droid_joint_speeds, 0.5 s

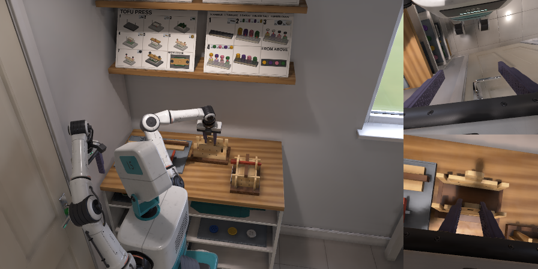R joints 145 26 50 105 61 74 -63, -40 -660 122, 3 -36 -93, -100 -6 -1, 40. L joints 156 -3 -104 53 -25 115 -116, 304 -30 315, 0 0 -100, 0 100 0, 128. Torso joints 205. Base. Camera -367 827 1242, 20 -79 -58, -97 -24 -1

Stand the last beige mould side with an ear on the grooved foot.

[-0.01, -0.22, -0.01, 0.43, 0.25, -0.27, -0.34, 0.77, 0.00, 0.00, 0.00, 0.00, 0.00, 0.00, 0.00, 0.00, 0.000, 0.000, 0.000, 0.000]
